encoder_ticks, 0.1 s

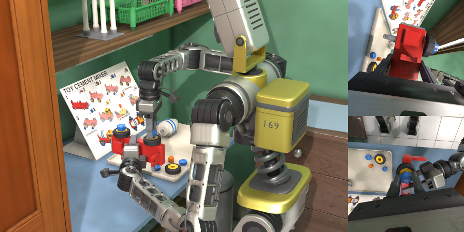R joints 92 0 -84 97 -87 96 -100, 335 82 221, 0 -1 -100, -29 96 -1, 30. L joints -9 27 -9 115 -76 42 14, 403 87 148, 50 -87 0, 0 0 100, 70. Torso joints 392. Base. Camera -505 1361 913, 47 -79 -38, -86 -50 -1
3096,2050,1096,3146,1055,3146,909,30,1940,2354,1942,3362,1183,2525,2211,70,392,0,0,2048

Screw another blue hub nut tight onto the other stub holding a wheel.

3101,2051,1091,3149,1056,3139,1218,25,1939,2354,1943,3362,1184,2525,2210,60,392,0,0,2048
